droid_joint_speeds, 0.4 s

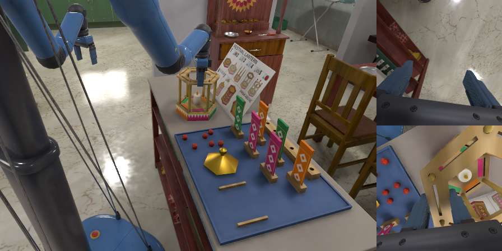R joints -6 33 64 0 -98 63, 627 -154 1009, 0 0 -100, 84 55 0, 38. L joints 27 17 96 0 -114 -27, 482 418 1044, 0 0 -100, 0 100 0, 94. Torso joints 845. Base. Camera -376 -631 1535, 72 38 -57, 49 -87 3

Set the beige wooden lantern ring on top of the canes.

[0.00, 0.01, -0.07, 0.00, 0.05, 0.00, 0.73, 0.00, 0.01, -0.01, 0.00, 0.00, 0.00, 0.00, 0.000, 0.000, 0.000, 0.000]
